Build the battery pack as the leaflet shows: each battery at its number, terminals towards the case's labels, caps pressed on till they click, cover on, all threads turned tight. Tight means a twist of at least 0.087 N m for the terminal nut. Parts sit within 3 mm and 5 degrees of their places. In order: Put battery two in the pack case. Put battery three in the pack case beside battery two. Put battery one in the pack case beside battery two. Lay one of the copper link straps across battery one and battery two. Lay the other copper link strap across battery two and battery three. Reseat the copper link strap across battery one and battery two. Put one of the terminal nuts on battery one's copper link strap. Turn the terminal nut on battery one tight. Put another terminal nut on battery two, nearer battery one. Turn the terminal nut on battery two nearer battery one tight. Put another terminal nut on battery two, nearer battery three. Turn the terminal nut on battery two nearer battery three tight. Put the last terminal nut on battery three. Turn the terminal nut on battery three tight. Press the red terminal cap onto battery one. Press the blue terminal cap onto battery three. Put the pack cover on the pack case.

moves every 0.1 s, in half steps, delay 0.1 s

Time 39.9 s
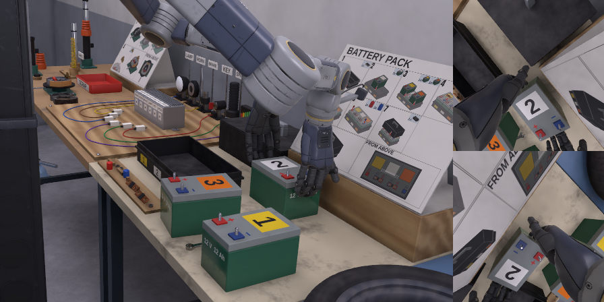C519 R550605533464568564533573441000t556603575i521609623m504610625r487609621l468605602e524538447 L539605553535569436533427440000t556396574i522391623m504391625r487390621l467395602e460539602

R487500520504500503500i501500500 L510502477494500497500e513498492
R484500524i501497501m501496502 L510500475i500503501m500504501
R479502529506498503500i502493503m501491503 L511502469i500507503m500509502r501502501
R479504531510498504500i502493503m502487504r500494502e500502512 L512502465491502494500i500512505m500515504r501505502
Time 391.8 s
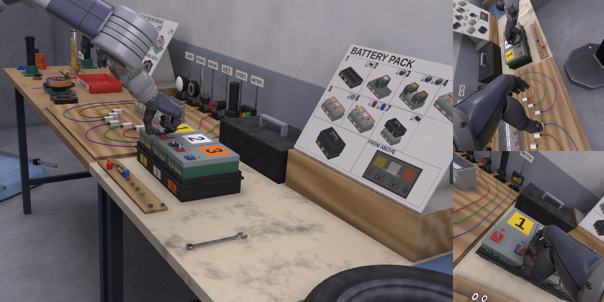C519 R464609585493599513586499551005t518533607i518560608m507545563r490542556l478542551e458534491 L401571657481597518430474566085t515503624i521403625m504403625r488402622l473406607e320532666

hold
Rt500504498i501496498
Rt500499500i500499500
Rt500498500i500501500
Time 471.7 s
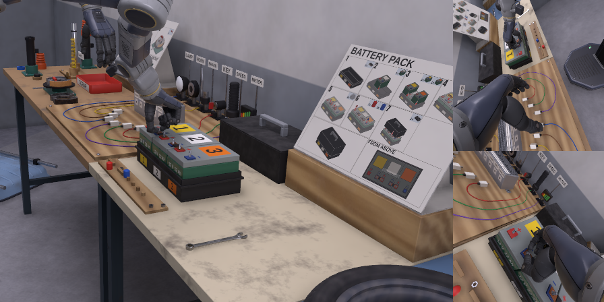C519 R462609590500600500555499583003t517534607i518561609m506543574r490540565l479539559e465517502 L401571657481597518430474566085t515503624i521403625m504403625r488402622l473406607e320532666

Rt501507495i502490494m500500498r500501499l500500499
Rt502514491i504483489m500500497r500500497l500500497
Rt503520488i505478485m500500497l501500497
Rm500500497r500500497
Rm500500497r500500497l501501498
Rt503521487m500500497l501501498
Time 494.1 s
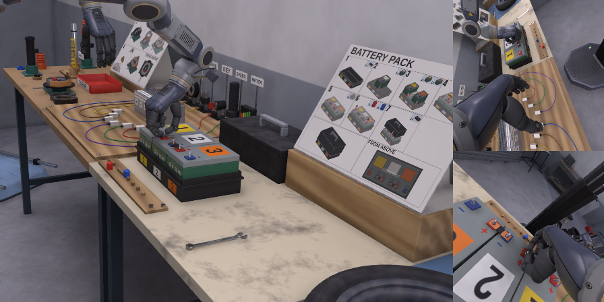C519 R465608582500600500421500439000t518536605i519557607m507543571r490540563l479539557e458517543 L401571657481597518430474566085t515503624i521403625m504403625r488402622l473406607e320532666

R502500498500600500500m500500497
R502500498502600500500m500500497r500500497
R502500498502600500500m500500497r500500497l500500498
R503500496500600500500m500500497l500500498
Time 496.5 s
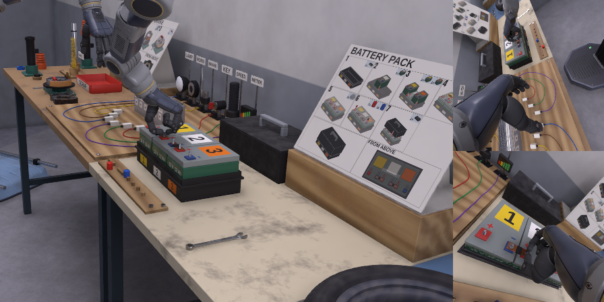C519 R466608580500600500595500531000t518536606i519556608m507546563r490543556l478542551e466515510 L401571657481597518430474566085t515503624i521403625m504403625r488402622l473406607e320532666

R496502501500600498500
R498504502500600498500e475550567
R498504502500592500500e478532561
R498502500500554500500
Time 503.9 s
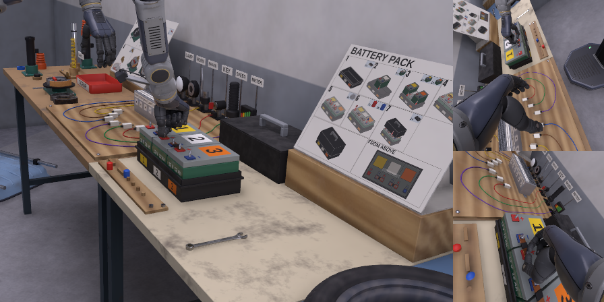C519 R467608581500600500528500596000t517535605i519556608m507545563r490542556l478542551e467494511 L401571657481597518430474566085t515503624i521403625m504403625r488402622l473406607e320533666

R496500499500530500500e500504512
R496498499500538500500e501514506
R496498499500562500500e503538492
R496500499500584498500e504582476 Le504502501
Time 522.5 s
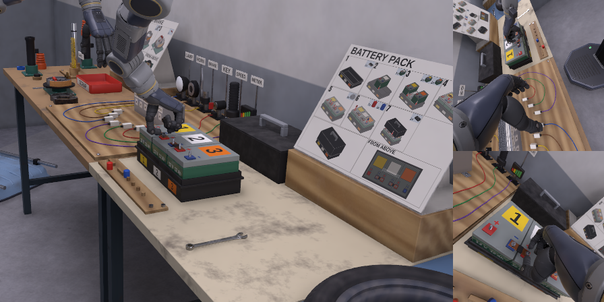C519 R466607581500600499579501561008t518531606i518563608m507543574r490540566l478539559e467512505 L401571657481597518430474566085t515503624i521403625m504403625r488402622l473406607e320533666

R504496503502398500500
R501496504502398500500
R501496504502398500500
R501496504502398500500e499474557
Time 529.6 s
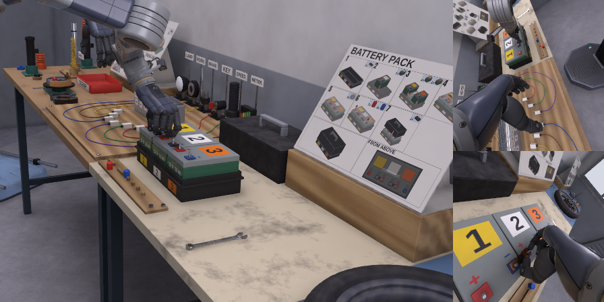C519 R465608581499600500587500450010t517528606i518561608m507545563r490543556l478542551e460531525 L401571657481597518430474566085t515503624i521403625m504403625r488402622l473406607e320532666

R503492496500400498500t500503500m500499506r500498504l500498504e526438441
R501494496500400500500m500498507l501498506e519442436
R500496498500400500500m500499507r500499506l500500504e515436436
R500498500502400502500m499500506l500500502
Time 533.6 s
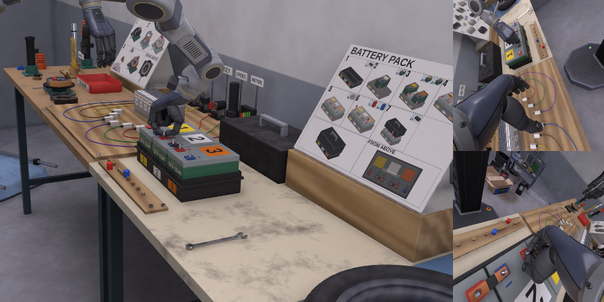C519 R466608582500600500419500558000t517535606i519555608m507543567r490540560l479540554e466514514 L401571657481597518430474566085t515503624i521403625m504403625r488402622l473406607e320533666

R499502494500594500500i501494497m500500497r500501498l500501498
R499502496500594500500
R497502495500592500500
R494502497500592500500m500501499r499501499l500501499
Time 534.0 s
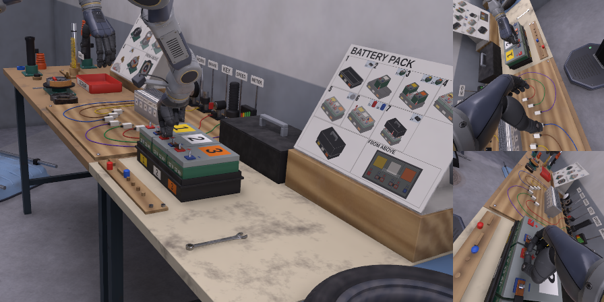C519 R467608582500600500484500599000t518535606i519555608m507543564r491541558l479541552e467503502 L401571656481597518430474566085t515503624i521403625m504403625r488402622l473406607e320533666

R494502497500576500500
R494500497502552500500e498468546
R494500497500540500500m500501499r500501499e498490524
R494502497500536500500
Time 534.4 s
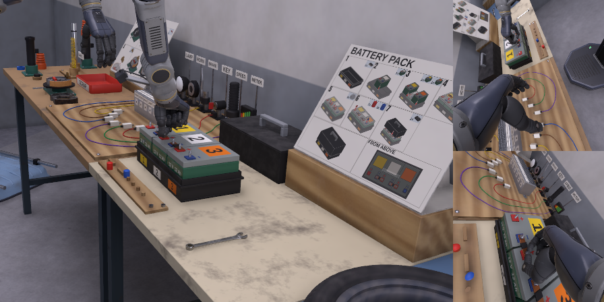C519 R467608581500600501526499597000t517535606i519555608m507544563r490541557l479541551e467494510 L401572657481597518430474566085t515503624i521403625m504403625r488402622l473406607e320533666

R494502497498534500500e501500520
R494500499498546500500e502514511
R494502499500568500500e504550488
R494502499500584500500e502588474
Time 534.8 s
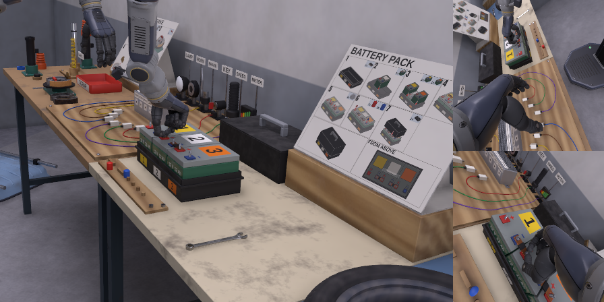C519 R467608581500600500557499582000t517535606i519555608m507545562r490542556l479541551e467495512 L401571656481597518430474566085t515503624i521403625m504403625r488402622l473406607e320532666

R492502499500592502500e495612481
R492502499500594502500e491596515
R492502501498592502500e488574549
R491502503498592500500e484566562
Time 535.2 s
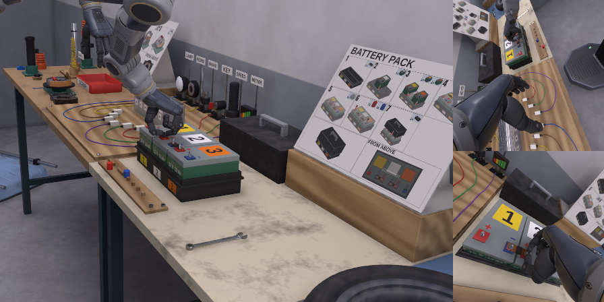C519 R467608580500600501596500527000t517535606i519555608m507545562r490542556l479541551e466515509 L401571656481597518430474566085t515503624i521403625m504403625r488402622l473406607e320533666

R493502503500594500500e480560562
R493502503500592500500
R493502503500592500500e477538565
R493502503500576500500
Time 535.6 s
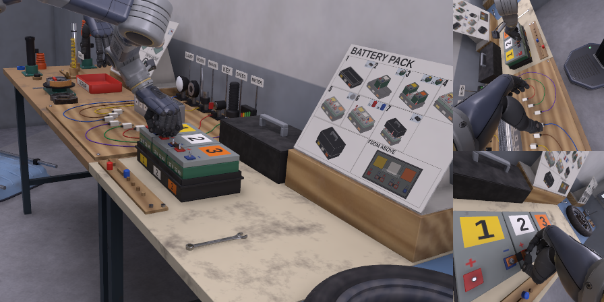C519 R466608580500600500591500458000t517535606i519555608m507545562r490542556l479541551e462527521 L401571656481597518430474566085t515503624i521403625m504403625r488402622l473406607e320532666

R495502503500538500500
R495502503500510502500
hold
hold
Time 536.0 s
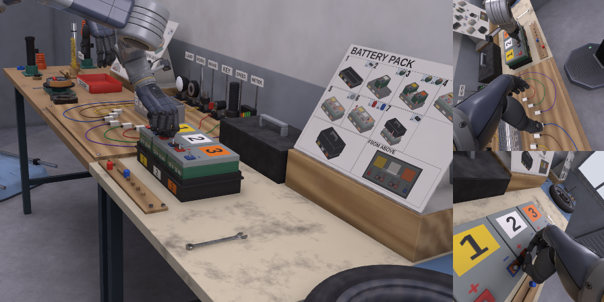C519 R466608580500600500577500436000t517535606i519556608m507545562r490542556l479541551e460531527 L401571657481597518430474566085t515503624i521403625m504403625r488402622l473406607e320533666

Rt501503499i501497498
Rt500501500i500499500
Rt500498500i500501500
Rt500496500i500502500
Rt500495500i500504499
R498500500t500497500
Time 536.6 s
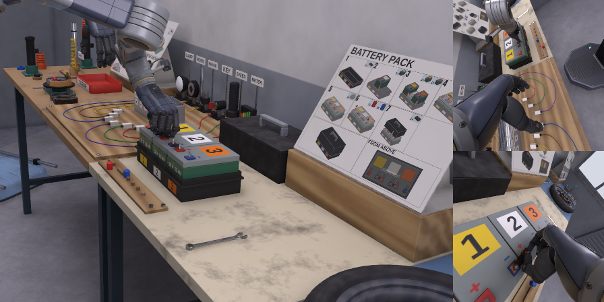C519 R465609581500600500577500436003t517533605i519558608m507545562r490542556l479541551e460531527 L401571657481597518430474566085t515503624i521403625m504403625r488402622l473406607e320533666

Ri499503500
hold
R500498498500484498500t500499501e505488497
R500498498500450498500
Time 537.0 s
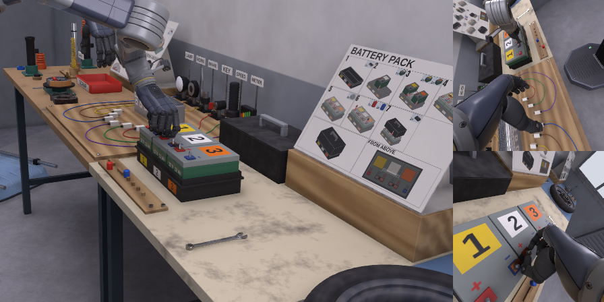C519 R465609581500600500578500438007t517532605i518561608m507545562r490542556l479541551e460531527 L401571657481597518430474566085t515503624i521403625m504403625r488402622l473406607e320533666

R503498496500426500500e521464461
R501498496500416500500t500501500i500501500m500500501r500500501l500500501
R501500496500414500500m500499503r500499502e520452451
R500500498500416500500m500499507r500497503l501497503
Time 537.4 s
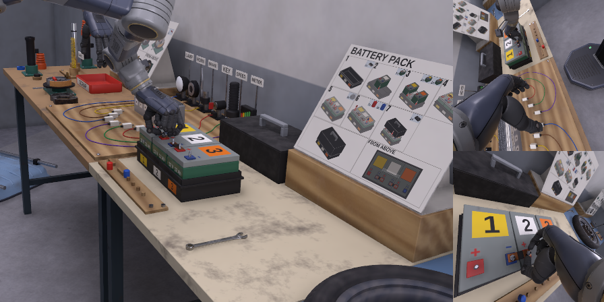C519 R466609581500600500599500489007t517531606i518562608m507545563r490542557l478541551e463524520 L401571657481597518430474566085t515503624i521403625m504403625r488402622l473406607e320533666

R502500498502416500500t501500500m500498507r500499506l500498505e512450449
R500500498502416502500m500499507r500499504l500499503
R500500498500432500500m500500505r500500503l500500502e502480441
R500498498502466500500r500500502l500500502
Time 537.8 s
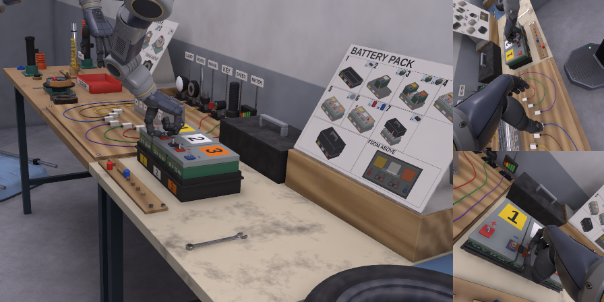C519 R466609581500600499584500554006t517532606i518562608m507543572r490540562l478539556e466513506 L401571657481597518430474566085t515503624i521403625m504403625r488402622l473406607e320533666

R498498498502492500500r500500502
Rm500500501r500500502
R500500500r500500502l501500502
R500500500t500504501i501495500r500500502l501500502
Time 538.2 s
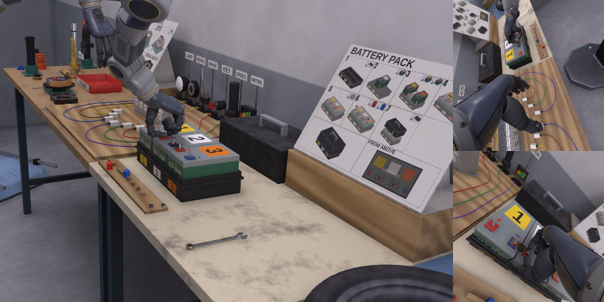C519 R466609581500600500582500557006t518532606i518562608m507543574r490540565l478539558e466513504 L401571657481597518430474566085t515503624i521403625m504403625r488402622l473406607e320533666

hold
Ri500495500
Rt500502498i500497498
Rt501510493i502489493m500500498r500501498l500500498
Rt502518488i504482487m500500497r500500497
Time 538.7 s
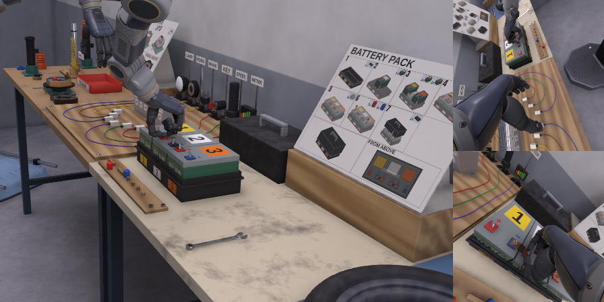C519 R466609581500600500582500557003t517534607i518560609m507543574r490540566l479539559e466513504 L401571657481597518430474566085t515503624i521403625m504403625r488402622l473406607e320533666

R498500498500502500500t503521486i505480485m500500497l501500497
R498502498500508500500t503522486i505479485m500500497r500500497
R496502497500516500500m500500497r500500497l501501498
R496502497500528500500m500500497r500500497l500500498
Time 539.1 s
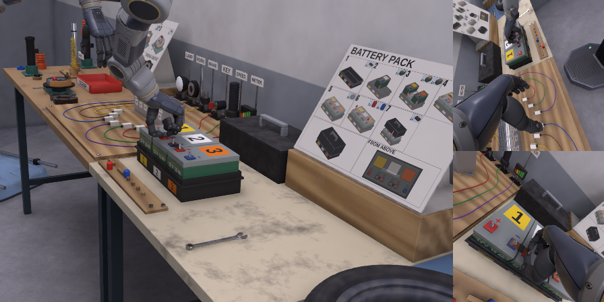C519 R466609581500600500584500555003t517534606i518560608m507543570r490540563l479539556e466514505 L401571657481597518430474566085t515503624i521403625m504403625r488402622l473406607e320533666

R499502496500538500500m500500497r500500497l500500498e496528522
R497502495500542500500
R497502493500542500500m500500497r500501497l500501498
R497504493500544500500e493528527
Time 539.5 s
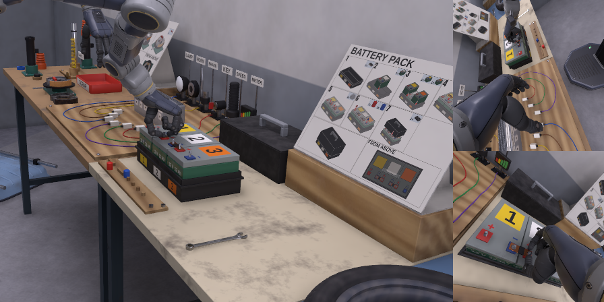C519 R466609581500600500595500533003t514534607i518560608m507543567r490540560l479539554e465519508 L401572657481597518430474566085t515503624i521403625m504403625r488402622l473406607e320533666

R497504491500544500500
R497504491500544500500m500501498r499501498l500501498
R498504489498544500500
R498504489498544500500e489526531
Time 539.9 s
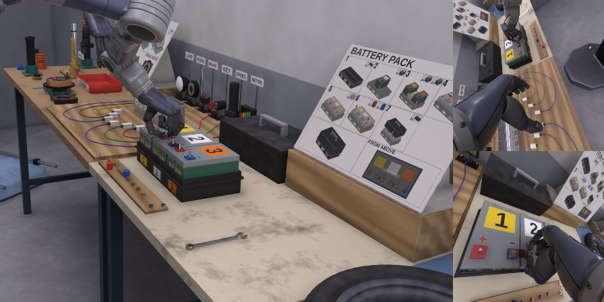C519 R466609582500600501600500503003t510534607i518561609m507544564r490541557l479541552e464525513 L401572657481597518430474566085t515503624i521403625m504403625r488402622l473406607e320533666

R496504489500546500500t513523485i504478485m500501499r500502499e489522531
R496504487500546500500e488526526
R494504487498546500500t517523485l500501500e488526526
R494504487498546502500e488522526
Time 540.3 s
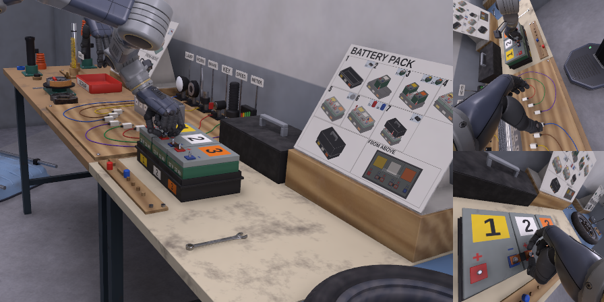C519 R466609582500600501596500472003t506534606i520560609m507545563r490543556l478541551e462530519 L401572657481597518430474566085t515503624i521403625m504403625r488402622l473406607e320533666

R494504489500536502500
R495504491500520500500t519523483
hold
hold
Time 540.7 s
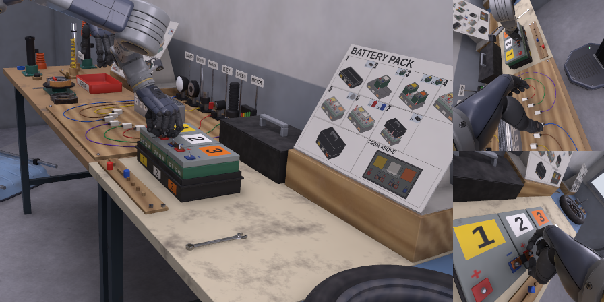C519 R466609582500600500587500451003t504534606i520559608m507545563r490543556l478542551e460533523 L401571657481597518430474566085t515503624i521403625m504403625r488402622l473406607e320533666

Rt516521487i501482489
R496504489t508508496i500493496
Rt500499500i500501500
Rt499497500i499502500
Rt499496501i499503500
Rt499497500
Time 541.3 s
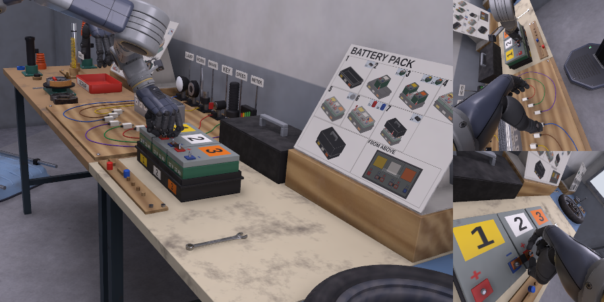C519 R466609581500600500587500450005t504533606i520560608m507545563r490543556l478542551e460533523 L401572657481597518430474566085t515503624i521403625m504403625r488402622l473406607e320533666

hold
R495498491t500498500i500503501
R495494491500494500500
R499494492500460500500
R501496492500424500500t500501500e522460453
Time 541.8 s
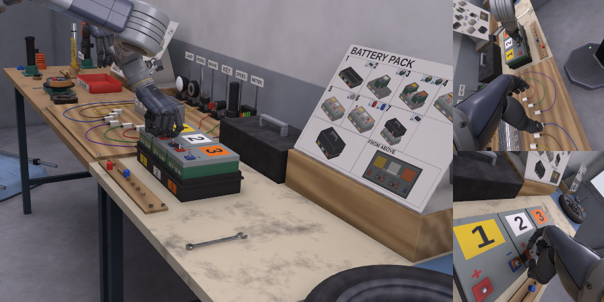C519 R465609581500600500587500452008t504531606i521562609m507545563r490543556l478542551e460533523 L401572657481597518430474566085t515503624i521403625m504403625r488402622l473406607e320533666

R503498496500406500500t504501501i499500500m500499503r500499502l500499501e526444443
R502500498500402498500t508501500i498500499m500499507r500497503l501498505
R502502500500402500500t510500500i498499499m500498507r500499505l500498503e516438438
R500500500502406500500t509500500m500499507r500499503l501498505e511436447
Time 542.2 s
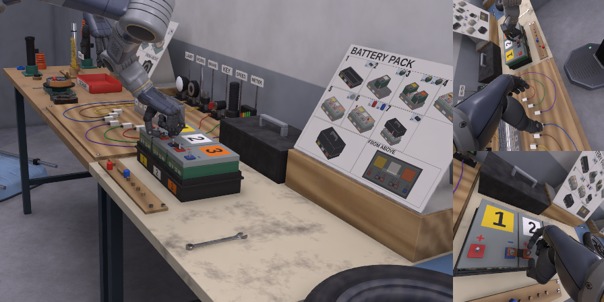C519 R466609581500600500599500515007t507531607i519563609m507544566r490542557l478541552e465523511 L401571656481597518430474566085t515503624i521403625m504403625r488402622l473406607e320533666

R498498498502438500500t506500500m500500505r500501505l501499504
Rt504501500r500499505l501499504
Rl500500502
Rr500500502l500500501
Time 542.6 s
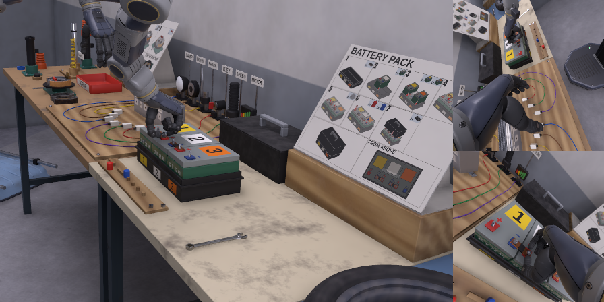C519 R466609580500600500582500557007t516531607i518562608m507543573r490541563l479539558e466514504 L401571656481597518430474566085t515503624i521403625m504403625r488402622l473406607e320533666

R500500498500500500500r500500501l500500501
hold
R500498498i500495500m499500501
Rr500500501
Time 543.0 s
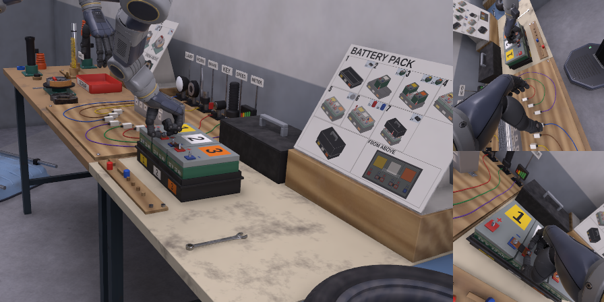C519 R466609581500600500582500557007t517531607i518562608m507544573r490540565l478539559e466514503 L401571657481597518430474566085t515503624i521403625m504403625r488402622l473406607e320533666

Ri500495500
Ri501495500
Rt501508496i502493496m500500499r500500499l501500499
Rt502517491i503487491m500500497r500500497l501500497
Rt502524485i504480484
Rm500500497r500500497
